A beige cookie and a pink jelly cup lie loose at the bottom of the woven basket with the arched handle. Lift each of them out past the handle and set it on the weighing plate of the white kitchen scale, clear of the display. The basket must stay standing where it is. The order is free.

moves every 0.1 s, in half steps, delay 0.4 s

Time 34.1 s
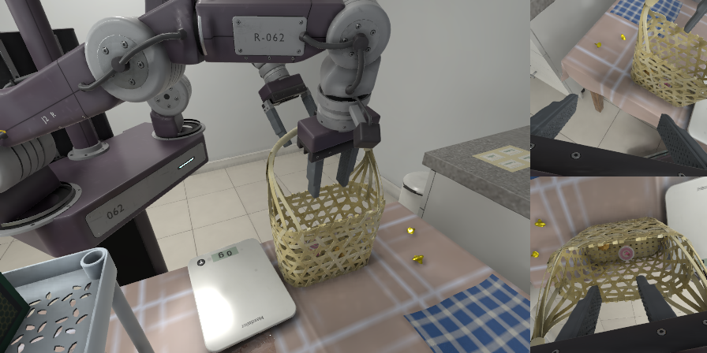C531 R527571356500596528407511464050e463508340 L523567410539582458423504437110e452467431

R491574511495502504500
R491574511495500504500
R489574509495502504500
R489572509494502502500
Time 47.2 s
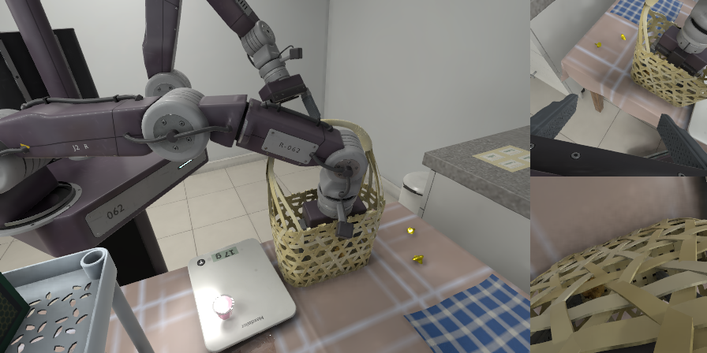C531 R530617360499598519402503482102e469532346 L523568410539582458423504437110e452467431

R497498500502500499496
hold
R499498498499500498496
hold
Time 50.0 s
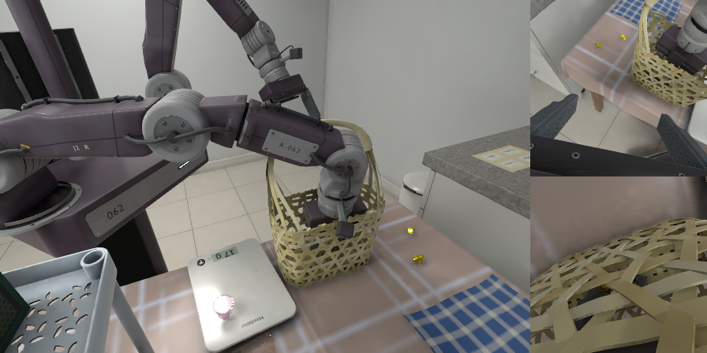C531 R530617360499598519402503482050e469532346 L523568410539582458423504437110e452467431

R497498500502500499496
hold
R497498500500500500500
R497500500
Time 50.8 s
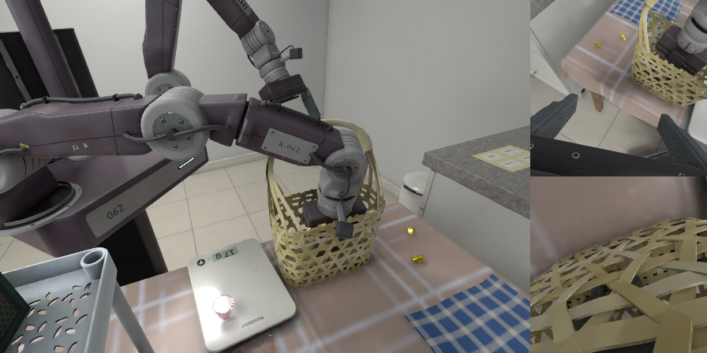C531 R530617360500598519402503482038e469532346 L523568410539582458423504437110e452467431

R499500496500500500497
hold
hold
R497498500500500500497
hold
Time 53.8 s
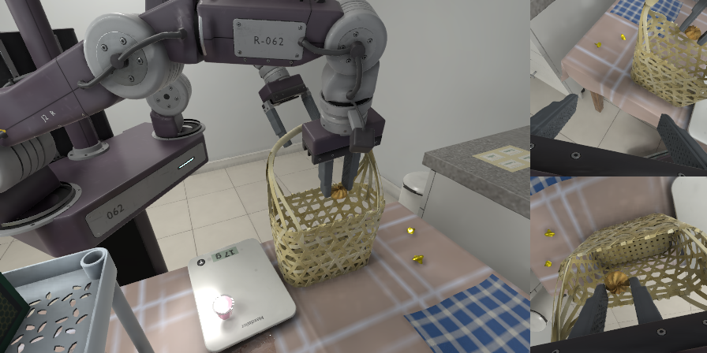C531 R531571356507596528404514477032e463508341 L523568410539582458423504437110e452467431

R485474479500502500500
R472464458499506498500
R458464441499508498500
R442478428497510500500
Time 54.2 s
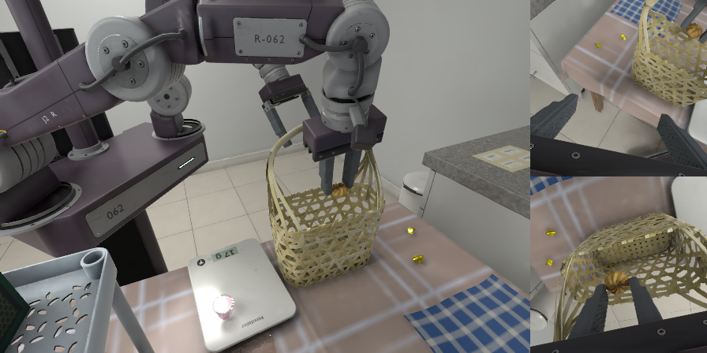C531 R531570356507596528404514477032e462508340 L524568410539582458423504437110e452467431

R431498424497512503500
R424520431497512505500
R418536443495512507500
R416550458496512508500
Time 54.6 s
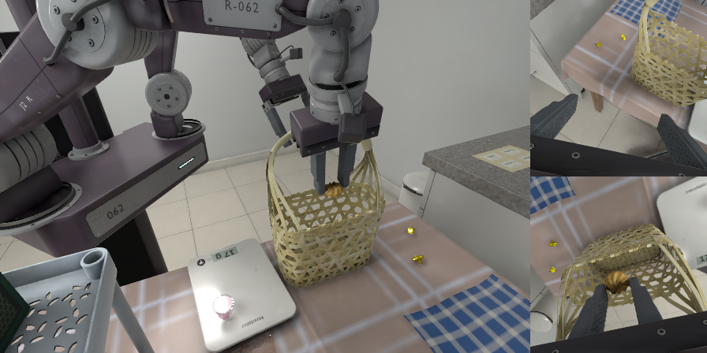C531 R523564344509596527403514482032e454494335 L523568410539582458423504437110e452467431

R414560473496512508500
R419568490496512508500
R423572505495510507500
R430578517495508507500
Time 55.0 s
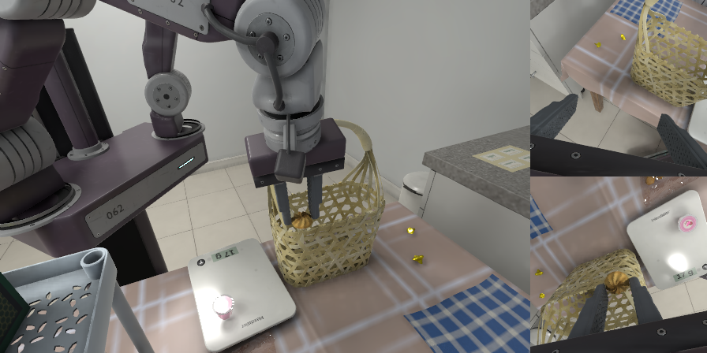C531 R507571332508597525401511491032e444484331 L523568409539582458423504437110e452467431

R438582526495508507500
R448586531497508505500
R458584528498506504500
R470576520
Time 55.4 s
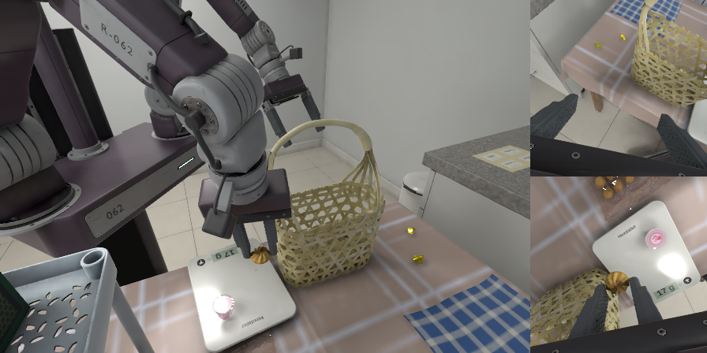C531 R491587331506597522400506498032e440481331 L523568410539582458423504437110e452467431

R482564513498502501500
R491548505
R496532501
R498520501
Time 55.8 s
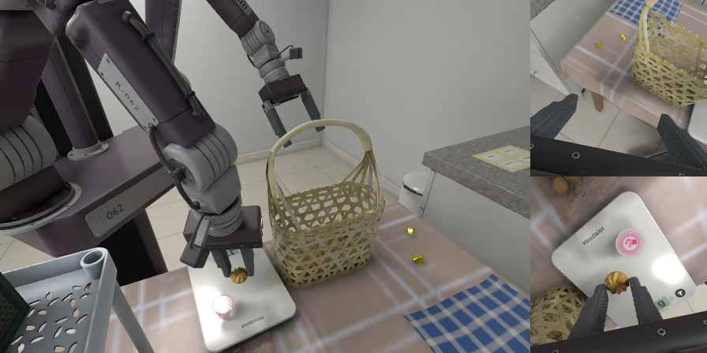C531 R482605337503598520400503503032e445486332 L523568410539582458423504437110e452467431

R498512501
hold
R499500498
hold
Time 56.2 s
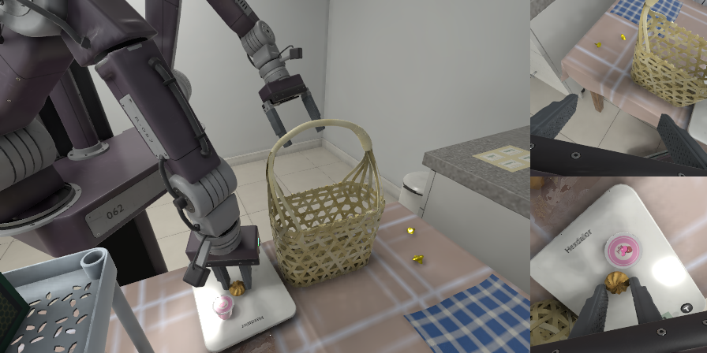C531 R481614338503598519400503503032e450490331 L523568410539582458423504437110e452467431

hold
R497500500500500500517
hold
hold
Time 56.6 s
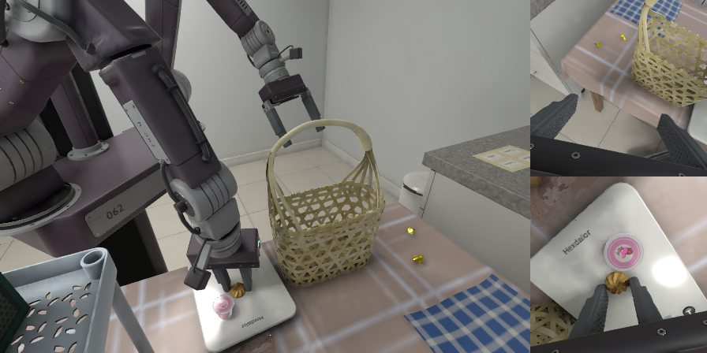C531 R481614338503598519400503503032e450491331 L523568410539582458423504437110e452467431

hold
R500498500
R499488498
R499476498499500498500
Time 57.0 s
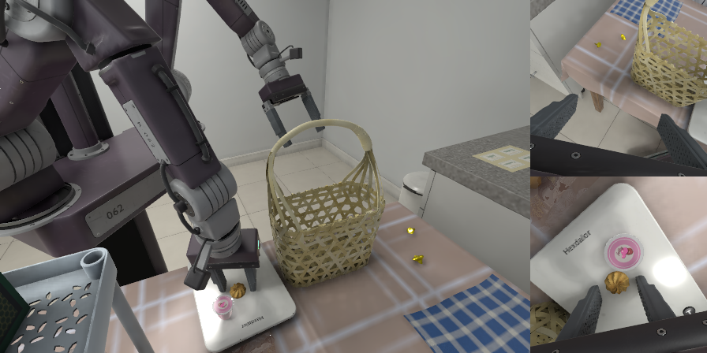C531 R481614338503598519400503503048e450491331 L523568410539582458423504437110e452467431

R503462500496502493500
R510454502494502487500
R518452506492504478500
R525454508490506472500
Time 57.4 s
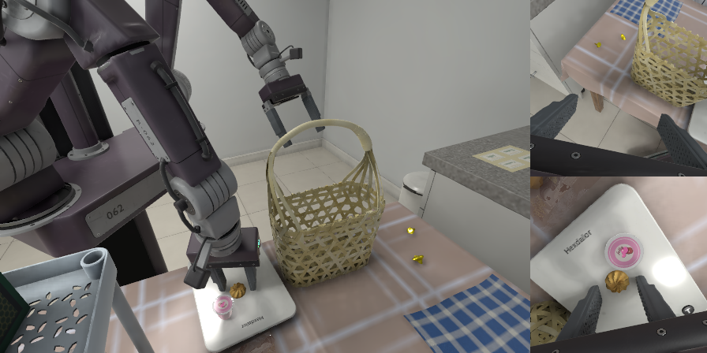C531 R481612337504598519400503503049e449489332 L523568409539582458423504437110e452467431

R525458508490506472500
R525462508491504474500
R521466506491504476500
R513474503492504484500
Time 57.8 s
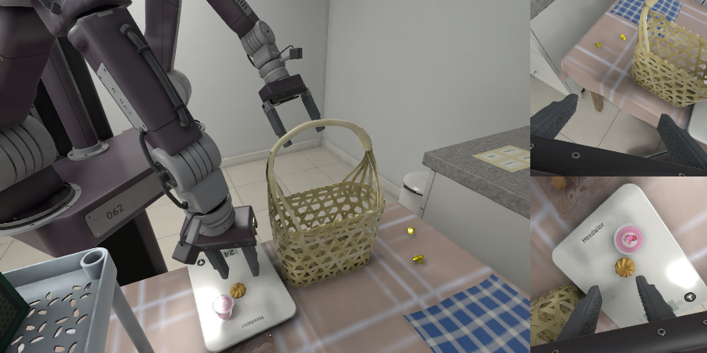C531 R485602339519597513402518506049e441481336 L523568410539582458423504437110e452467431

R506488500
hold
hold
hold
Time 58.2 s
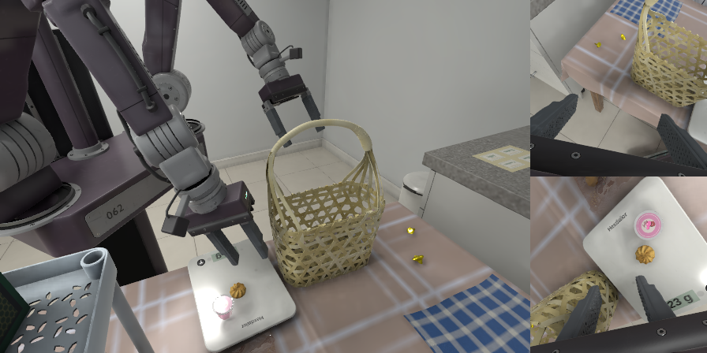C531 R489595340535594506406534507049e435476340 L523568410539582458423504437110e452467431

hold
R494492500503506497500
R489484499506512498500
R483474499510520497500
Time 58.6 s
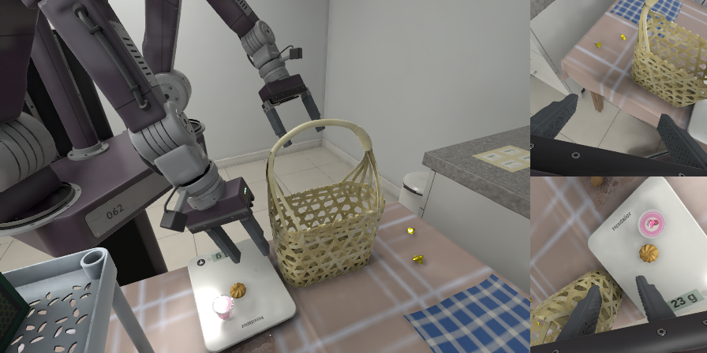C531 R490595340535593505407535507049e435476340 L523568410539582458423504437110e452467431

R480466498513526494500
R482462500516530494500
R486460499518532493500
R492460499518532493500
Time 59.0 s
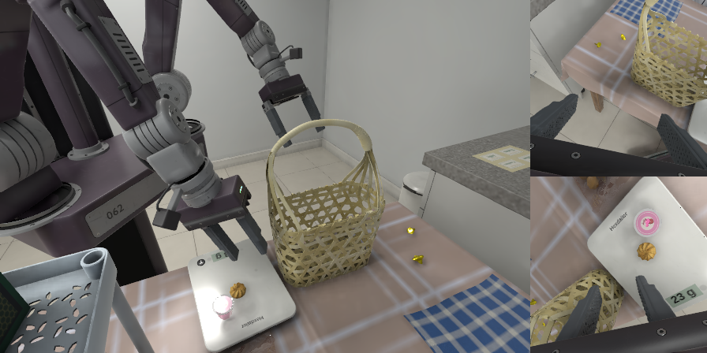C531 R488592340537593506408536516049e431474340 L523568410539582458423504437110e452467431

R497460500519532492500
R502462499519530492500
R506462498516526492500
R506470498513520494500
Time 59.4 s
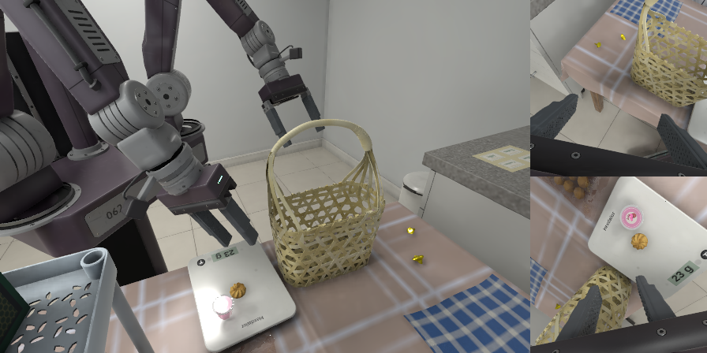C531 R485583340544590508417537542049e421470340 L523568410539582458423504437110e452467431

R506482498509514495500
R504490499
hold
hold
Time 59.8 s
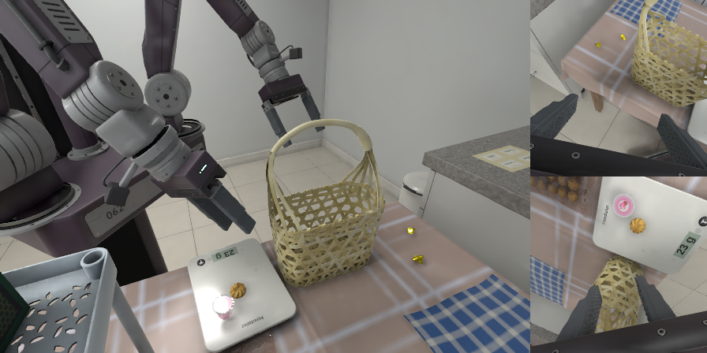C531 R486576339550586510429535561049e413467341 L523567410539582458423504437110e452467431

hold
hold
hold
hold
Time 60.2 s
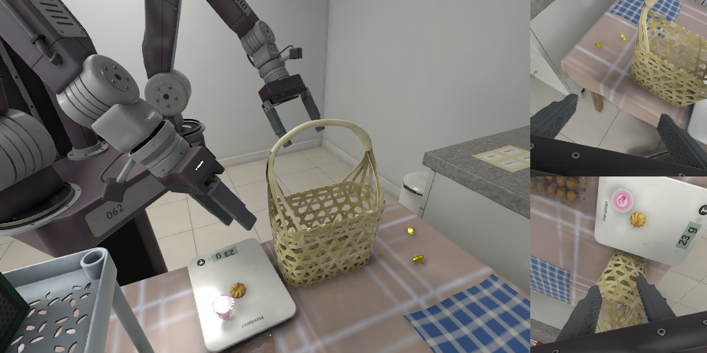C531 R487575339552585510431534564049e413467341 L523567410539582458423504437110e452467431

R500500500
hold
hold
R499500498
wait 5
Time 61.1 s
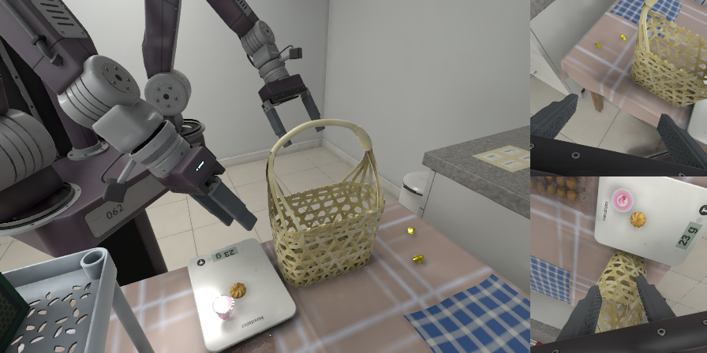C531 R487575339552585510431534564049e413467341 L523567410539582458423504437110e452467431

hold
hold
hold
hold
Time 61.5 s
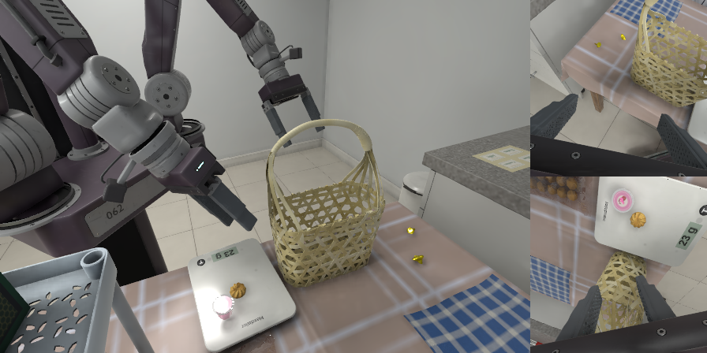C531 R487575339552585510431534564049e413467341 L523567410539582458423504437110e452467431

hold
hold
hold
hold
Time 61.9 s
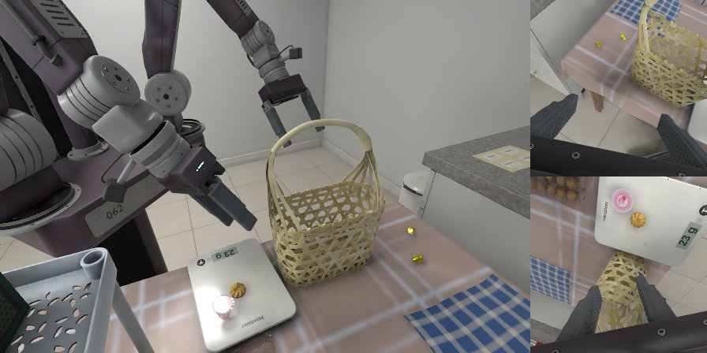C531 R487575339552585510431534564049e413467341 L523567410539582458423504437110e452467431

done
